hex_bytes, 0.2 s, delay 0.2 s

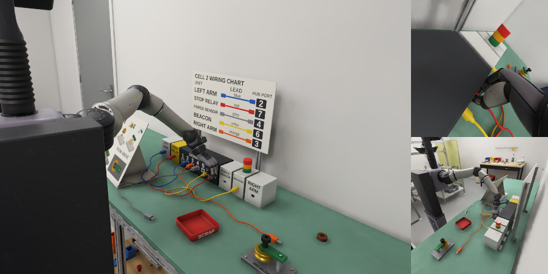R 52 537 1074, 11 99 10, 77 -2 -64, 9, tips 10 28 104, 13 49 105, 2 48 106, -11 43 102. Base. Camera 585, 1 32 95, 100 -4 0

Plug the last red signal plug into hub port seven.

80A802800800800800FFF800800800800800800800800800800800800800800800
